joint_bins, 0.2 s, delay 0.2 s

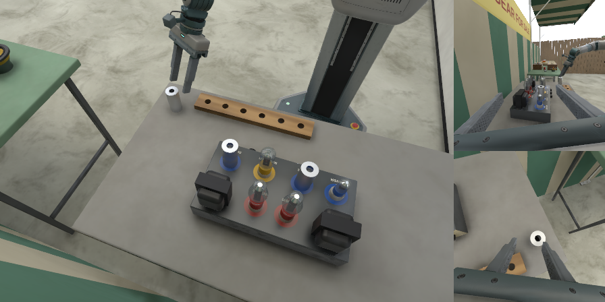R joints 101 74 -111 123 -117 73 -101, 559 -456 119, 38 -16 -91, -41 -91 -1, 62. L joints 32 40 4 82 117 -83 125, 660 339 254, 32 -94 -7, -94 -33 11, 128. Torso joints 647. Base. Camera 1045 -39 701, -47 -25 -85, -44 90 -2

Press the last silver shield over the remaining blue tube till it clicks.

128 129 128 128 128 128 127 123 128 128 128 128 128 128 128 255 128 128 128 128
